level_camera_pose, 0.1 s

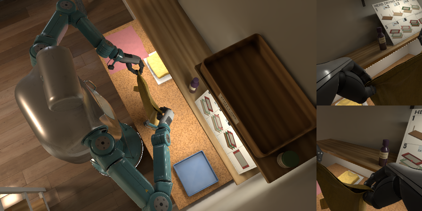R 0 1274 370, -40 79 47, 77 0 64, 0, tips 15 46 121, 25 53 125, 4 55 124. L -116 1276 585, 21 90 -37, -95 9 -31, 0, tips 16 -45 122, 19 -59 125, 4 -54 123. Base. Camera 1698, -1 95 30, 100 1 0
R500818343460579547577500564000t500500500i500500500m500500500 L471819396521590463405509469000t500500500i500500500m500500500 B500500500

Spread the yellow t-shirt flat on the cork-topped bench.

R500818342460579547577501564001t503519491i494484492m500493496 L471819397520590462405509469000t503481491i500520492m500504498
